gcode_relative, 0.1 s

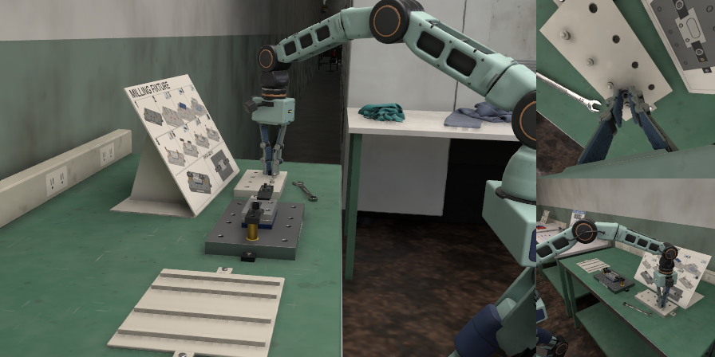R 572 -380 40, 0 -1 -100, 92 -39 0, 12. Base. Camera 413 1092 387, 11 -96 -25, -99 -12 3

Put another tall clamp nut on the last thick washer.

G91 G1 X0.1 Y-0.2 Z4.1 A0.0 B0.0 C0.0 S0.4
